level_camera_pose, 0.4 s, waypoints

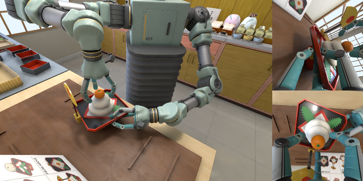R -130 349 403, -1 100 -3, 46 -2 -89, 76, tips 0 -46 147, 40 22 147, -39 23 147. L -73 439 353, -99 12 -3, -12 -99 0, 0, tips 0 11 143, 7 -5 149, -2 -5 145. Base. Camera 515, 3 63 78, 100 -5 0
R467587351499600497546498411076t500500500i500500500m500500500 L482610338401512497488401500000t500500500i500500500m500500500 B500500500

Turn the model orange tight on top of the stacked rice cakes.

R468588351500600498546498411043t500516498i483491497m517490497 L482610338401512497488401500039t500476484i461523459m529521468 B500501500
